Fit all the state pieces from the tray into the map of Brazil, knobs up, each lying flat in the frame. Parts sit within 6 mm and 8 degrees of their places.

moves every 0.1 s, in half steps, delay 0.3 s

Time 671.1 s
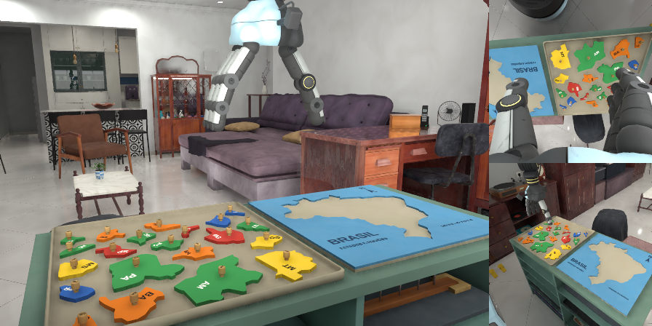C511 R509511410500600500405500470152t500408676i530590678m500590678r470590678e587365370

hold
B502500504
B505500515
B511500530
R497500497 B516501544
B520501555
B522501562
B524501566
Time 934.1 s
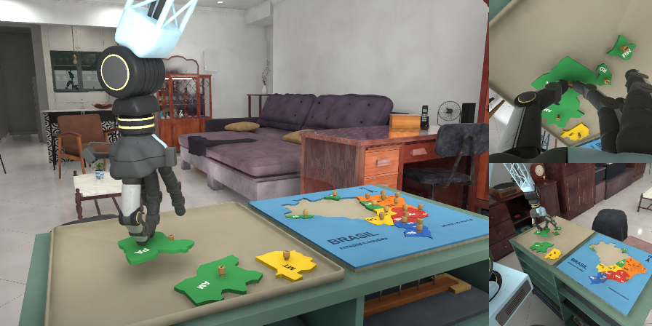C511 R457562417500600506509494599006t500484675i530602673m500514678r470602673e522404378

R562498549500462500500
R564500549498462499500i500496502r500499501
R562500549498462499500
R560498548500464500500
R563498547500464500500
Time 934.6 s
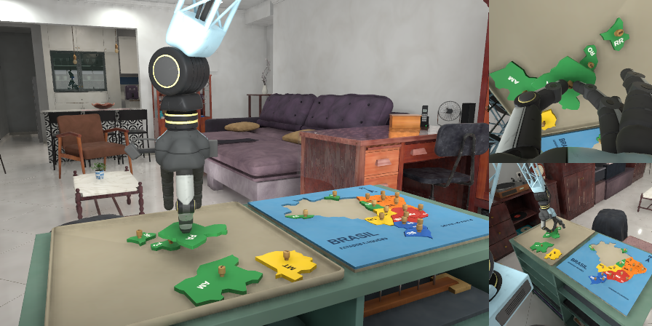C511 R472562429498600506477494597006t500484675i530597675m500514678r470595676e532400389

R563498547500462500500
R562500549500462500500
R560502548500462500500e562500551
R562500549501462498500e564502549
R564500549501464498500e563502545
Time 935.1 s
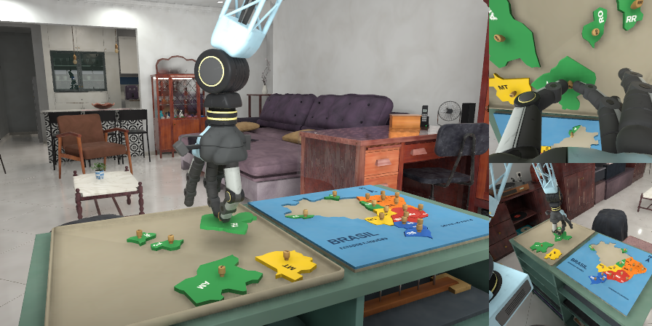C511 R489562442496600504444494583006t500484675i530594677m500514678r470594676e546398402

R549500536500472500500e550502534
R522500517e524502516
R503500503e503500503
Re498500499
R500498500500500500500
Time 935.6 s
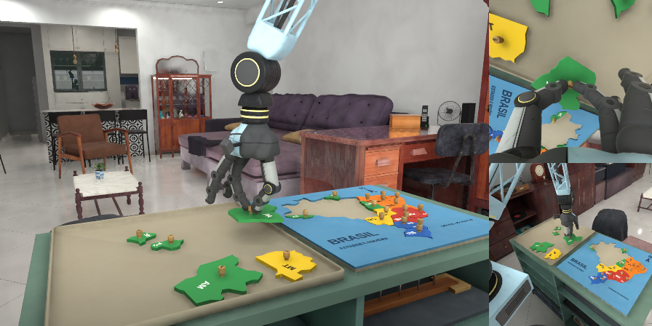C511 R504562454495600504422494562006t500484675i530594677m500514678r470594676e563398414

hold
hold
R526500518500484500500
R553500539500468500500
R567500552500462500500
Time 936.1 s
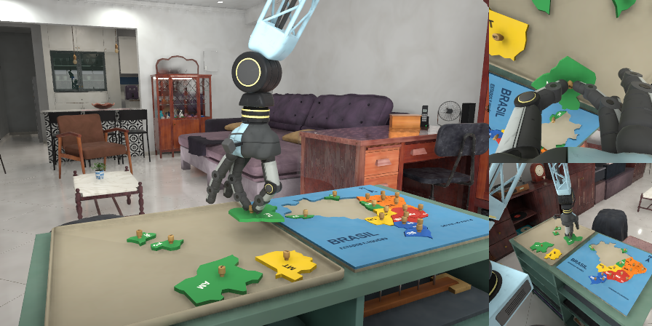C511 R504562453495600503422494562006t500484675i530594677m500514678r470594676e563398414

R564500551500462500500
R560500548500462500500
R563500547500462500500
R562500549500462500500
R560500548500462500500
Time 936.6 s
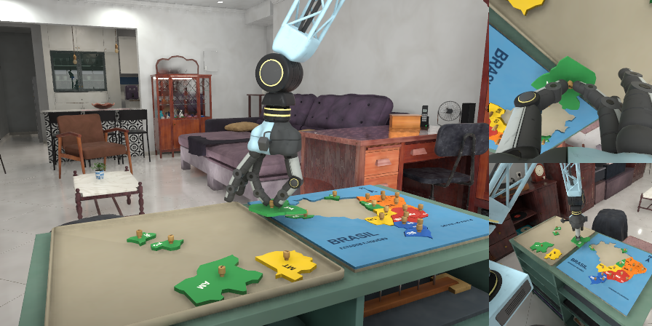C511 R519562465495600502406494533006t500484675i530594677m500514678r470594676e580400423

R562498549500462500500
R562500549500462500500
R563500547500462500500
R560500548500462500500
R560500548500464500500
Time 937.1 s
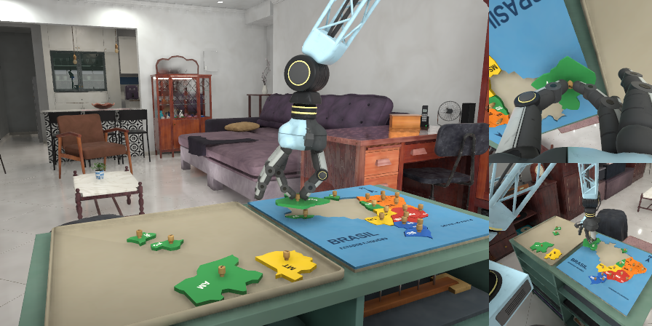C511 R536562478494600500400494497006t500484675i530594677m500514678r470594676e598405431

R562500549501464498500
R560500548501462498500e568530517
R560500548500462500500e568534517
R562504549500462500500
R561506546500462500500
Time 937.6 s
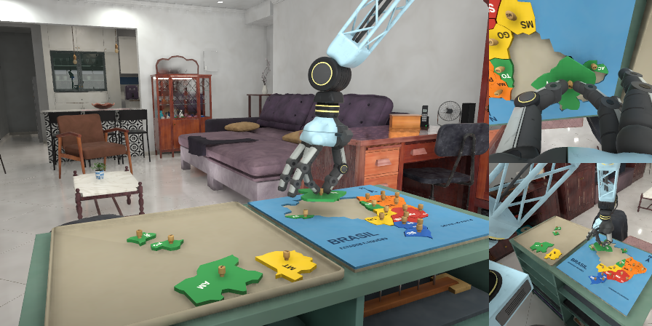C511 R552562491495600498408495462006t500484675i530594677m500514678r470594676e616412436

R554512542500464500500
R547514538500466500500
R532514527500472500500
R522510517502478501500
R510506507502488501500
